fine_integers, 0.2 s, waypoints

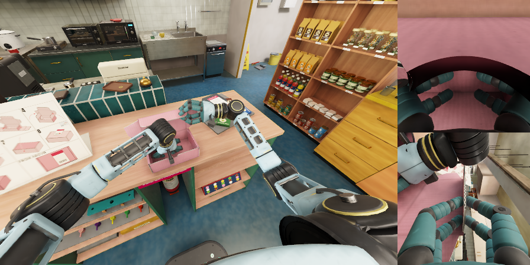R 564 -110 1061, 26 97 0, 0 0 100, 0, tips 19 -7 127, 19 9 128, -19 6 127, -19 -8 129. L 545 -16 864, 34 3 -94, -6 100 1, 30, tips 19 25 109, 19 -21 109, -19 -24 111, -19 24 111. Base. Head -20 45. Camera 127 -28 1387, 67 -24 -71, -34 -94 0
56408,-10973,106050,2744,20812,20794,0,1853,-656,12708,1857,851,12814,-1857,617,12743,-1857,-803,12890,54508,-1638,86423,-814,27908,257,2984,1854,2466,10941,1857,-2139,10901,-1857,-2430,11095,-1857,2423,11102,0,0,0,-3433,7857

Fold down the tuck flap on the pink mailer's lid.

56664,-10852,104450,-1017,18439,19695,0,1853,-442,12634,1857,-27,12410,-1857,-328,12346,-1857,262,12386,54564,-1714,85740,-753,27921,193,3882,1855,2695,11202,1857,-2694,11208,-1857,-2538,11171,-1857,2682,11189,-10,49,1,-3318,7836
